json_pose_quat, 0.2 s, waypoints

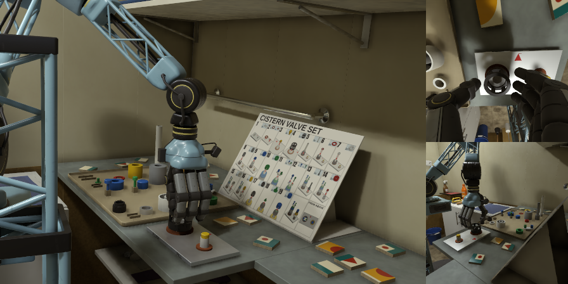R 173 -464 70, 0 0 -100, -100 -8 0, 68, tips 0 -47 176, 30 44 178, 0 44 178, -30 44 178. Base. Camera -818 -86 447, 89 -41 -19, -40 -91 6
{"arm": {"position": [0.173, -0.464, 0.070], "rotation": [0.000, 0.734, -0.679, -0.002], "gripper": 0.068, "thumb": [0.000, -0.047, 0.176], "index": [0.030, 0.044, 0.178], "middle": [0.000, 0.044, 0.178], "ring": [-0.030, 0.044, 0.178]}, "base": [0.000, 0.000, 0.000]}

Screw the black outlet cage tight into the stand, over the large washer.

{"arm": {"position": [0.172, -0.464, 0.070], "rotation": [-0.001, 0.867, -0.498, -0.003], "middle": [0.000, 0.045, 0.178]}}
